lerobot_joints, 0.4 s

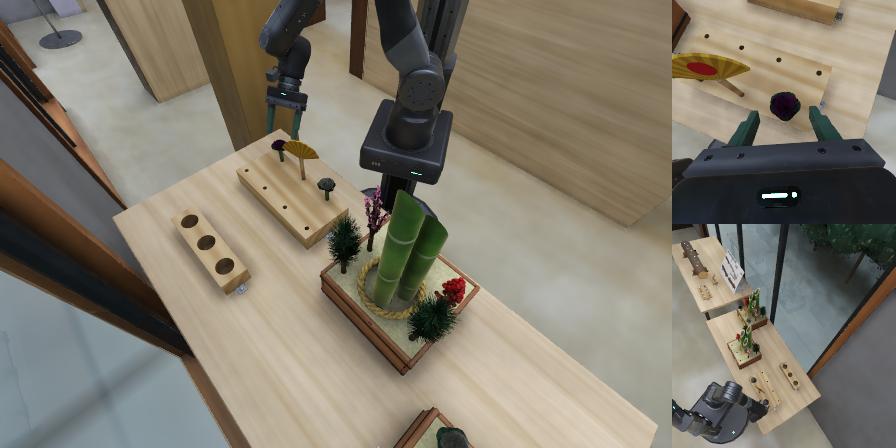R joints 78 34 106 53 44 64, 223 -362 153, 57 -3 -82, -6 -100 0, 72. Torso joints 452. Camera 880 38 736, -55 -19 -82, -33 95 0
{"j1.pos": 78.1, "j2.pos": 34.0, "j3.pos": 105.8, "j4.pos": 53.3, "j5.pos": 43.9, "j6.pos": 64.2, "grip.pos": 65, "t1.pos": 452.1}

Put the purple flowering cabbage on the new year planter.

{"j1.pos": 75.3, "j2.pos": 39.6, "j3.pos": 105.0, "j4.pos": 59.0, "j5.pos": 39.7, "j6.pos": 59.6, "grip.pos": 65, "t1.pos": 452.1}
